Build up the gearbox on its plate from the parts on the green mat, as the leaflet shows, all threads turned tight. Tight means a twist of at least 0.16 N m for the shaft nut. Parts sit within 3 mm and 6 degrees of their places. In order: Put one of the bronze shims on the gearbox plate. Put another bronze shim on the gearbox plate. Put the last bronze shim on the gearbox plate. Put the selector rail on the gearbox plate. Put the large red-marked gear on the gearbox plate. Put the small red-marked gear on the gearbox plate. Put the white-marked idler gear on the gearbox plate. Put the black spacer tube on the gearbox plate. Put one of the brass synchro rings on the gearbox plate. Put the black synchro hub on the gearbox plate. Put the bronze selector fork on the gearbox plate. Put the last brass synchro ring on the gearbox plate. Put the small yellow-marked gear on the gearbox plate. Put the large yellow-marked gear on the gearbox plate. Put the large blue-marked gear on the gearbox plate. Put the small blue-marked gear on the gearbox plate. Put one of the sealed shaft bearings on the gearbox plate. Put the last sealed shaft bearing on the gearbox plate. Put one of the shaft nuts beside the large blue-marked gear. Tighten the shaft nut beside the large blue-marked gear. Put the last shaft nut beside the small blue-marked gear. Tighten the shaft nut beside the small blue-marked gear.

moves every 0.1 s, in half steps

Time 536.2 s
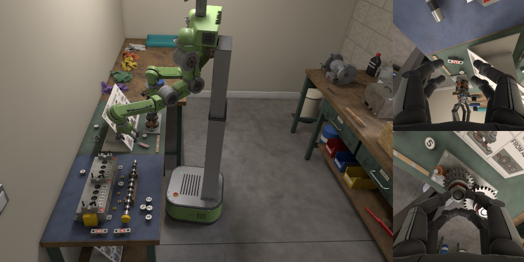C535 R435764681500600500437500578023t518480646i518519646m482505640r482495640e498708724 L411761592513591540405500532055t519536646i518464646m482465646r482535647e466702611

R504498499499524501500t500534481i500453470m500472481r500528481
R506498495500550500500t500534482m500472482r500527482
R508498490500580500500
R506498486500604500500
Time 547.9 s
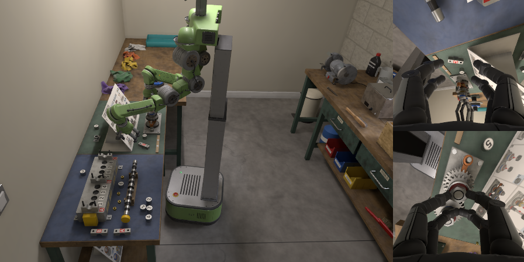C535 R430765682501600500409501459023t517481646i518520646m482505641r482496641e492726720 L411761592513591540405500532055t519536646i518464646m482465646r482535647e466701611

R506498503499530501500
Re504488502
hold
R501498501500504500500
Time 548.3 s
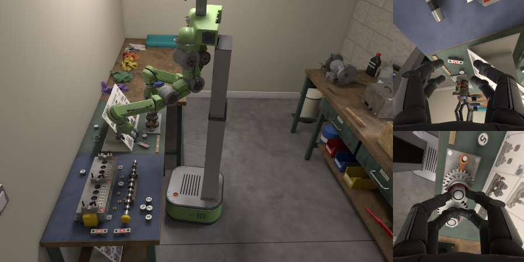C535 R430764683500600500405500470023t516481646i518520646m482505641r482496641e493726721 L411761592513591540405500532055t519536646i518464646m482465646r482535647e466701611

hold
Rt501519493i500474489m500485492r500515492
Rt500501500i500499500m500499500r500501500
Rt500499500i500501500m500501500r500499500
Rt501499500i500501500m500501500r500499500
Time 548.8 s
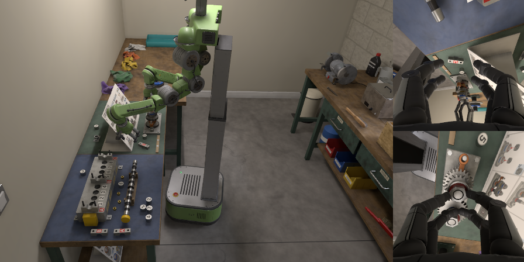C535 R430764683500600500404500471028t516478647i518522647m482507642r482494642e493726721 L411761592513591540405500532055t519536646i518464646m482465646r482535647e466701611

Rt501499499i500501499m500501499r500499499
Rt500498500i500502500m500502500r500498500
Rt501492499i500508499m500514502r500486502
Rt502491500i500507500m500516504r500483504
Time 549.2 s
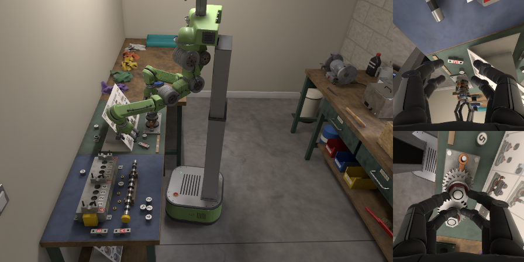C535 R430764683500600500404500472038t517473646i518526646m482514643r482487643e493726721 L411761592513591540405500532055t519536646i518464646m482465646r482535647e466701611

Rt502495500i500504500m500516504r500484504
Rt501501500m500510503r500489503
R503496503
R503488503m500503501
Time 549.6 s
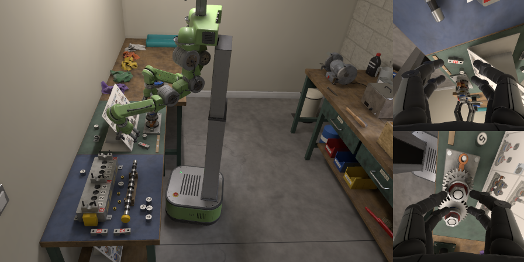C535 R430764683500600500404500472041t518471646i518529647m482527646r482473646e493726721 L411761592513591540405500532055t519536646i518464646m482465646r482535647e466701611

R501482501r500498500
R503478500
R503482500m500501500r500499500
R501490501
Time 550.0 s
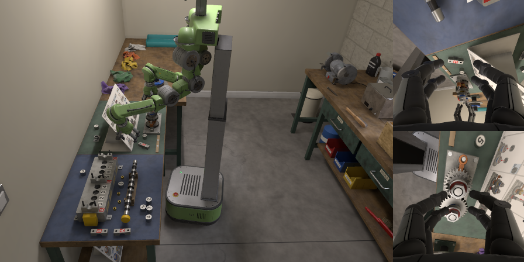C535 R430760683500600500404500472041t518472646i518529647m482528647r482472646e492724721 L411761592513591540405500532055t519536646i518464646m482465646r482535647e466701611

R501496501
hold
hold
R497480511t500494500i500505500m500506500r500494500
R489462526t500489500i500511500m500512500r500488500
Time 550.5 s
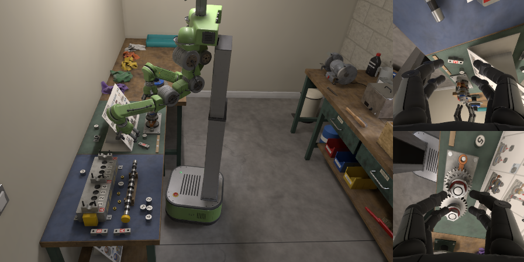C535 R430758683500600500404500472043t518471646i518529647m482529647r482471646e492723720 L411761592513591540405500532055t519536646i518464646m482465646r482535647e466701611

R475456550t500484500i500516500m500516500r500484500
R461460573t500482500i500518500m500518500r500482500
R452470587t500483500i500518500m500518500r500482500
R449480592
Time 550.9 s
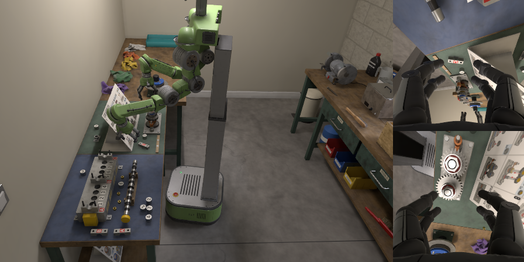C535 R422750697500600499404500472082t518450647i518549647m482549647r482451647e489716722 L411761592513591540405499532055t519536646i518464646m482465646r482535647e466701611

R447488594r500493500
R447492594
R449492592
R452490587
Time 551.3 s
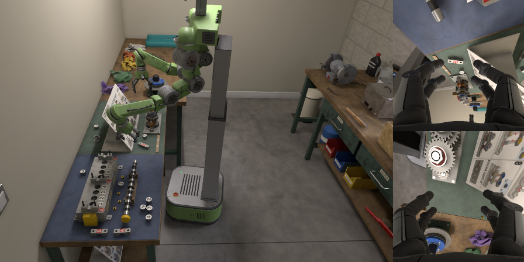C535 R411748717501600499404500472094t518445647i518555647m482555647r482445647e482712724 L411761592513591540405500532055t519536646i518464646m482465646r482535647e466701611

R460488572
R472490552
R486492529
hold
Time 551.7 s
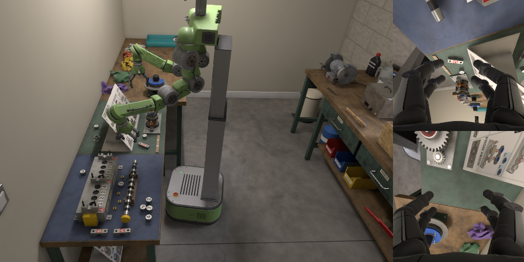C535 R404746729501600499404500472094t518445647i518555647m482555647r482445647e476710726 L411761592513591540405500532055t519536646i518464646m482465646r482535647e466701611

R503498500501502501500
hold
Re510456499
R501500501
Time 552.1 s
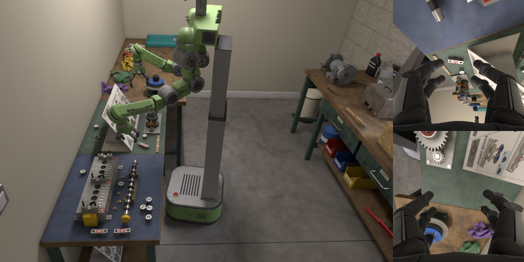C535 R404746729500600500404500473094t518445647i518555647m482555647r482445647e476710726 L411761592513591540405500532055t519536646i518464646m482465646r482535647e466701611

hold
hold
hold
hold
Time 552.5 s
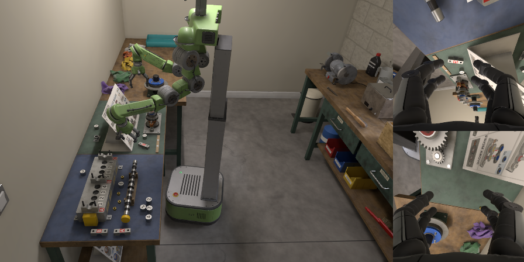C535 R404746729500600500404500473094t518445647i518555647m482555647r482445647e476710726 L411761592513591540405500532055t519536646i518464646m482465646r482535647e466701611

hold
hold
hold
hold
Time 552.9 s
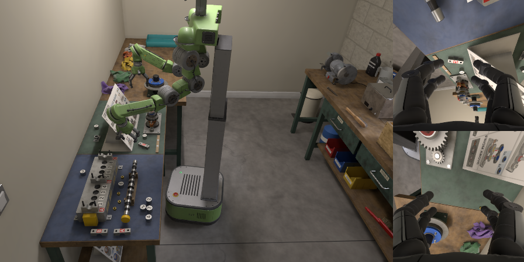C535 R404746729500600500404500473094t518445647i518555647m482555647r482445647e476710726 L411761592513591540405500532055t519536646i518464646m482465646r482535647e466701611

done
